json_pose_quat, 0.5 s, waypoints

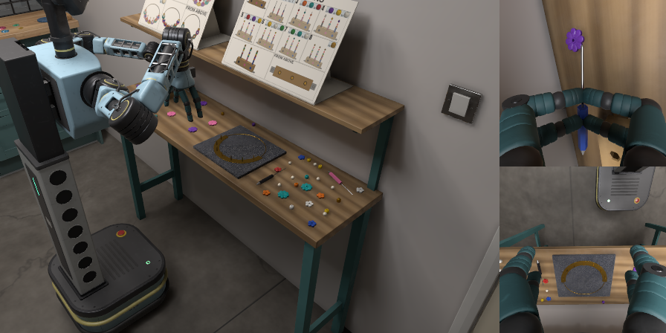R 251 -351 1071, 0 1 -100, 0 100 1, 112, tips 19 -66 131, 19 66 131, -19 66 131, -19 -66 131. L 581 143 863, 51 -19 -84, -82 17 -54, 0, tips 19 5 107, 19 -5 107, -19 -8 109, -19 8 109. Base. Camera -402 -1379 1706, 55 60 -58, 74 -67 1
{"right": {"position": [0.251, -0.351, 1.071], "rotation": [0.002, -0.001, -1.000, -0.003], "gripper": 0.112, "thumb": [0.019, -0.066, 0.131], "index": [0.019, 0.066, 0.131], "middle": [-0.019, 0.066, 0.131], "ring": [-0.019, -0.066, 0.131]}, "left": {"position": [0.581, 0.143, 0.863], "rotation": [0.148, -0.596, 0.750, -0.244], "gripper": 0.000, "thumb": [0.019, 0.005, 0.107], "index": [0.019, -0.005, 0.107], "middle": [-0.019, -0.008, 0.109], "ring": [-0.019, 0.008, 0.109]}, "base": [0.000, 0.000, 0.000]}

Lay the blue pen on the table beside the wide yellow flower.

{"right": {"rotation": [0.002, -0.001, -1.000, -0.002]}, "left": {"position": [0.564, 0.148, 0.894], "rotation": [0.220, -0.572, 0.679, -0.404], "thumb": [0.019, -0.004, 0.100], "index": [0.019, 0.009, 0.095], "middle": [-0.019, 0.008, 0.094], "ring": [-0.019, -0.008, 0.095]}}
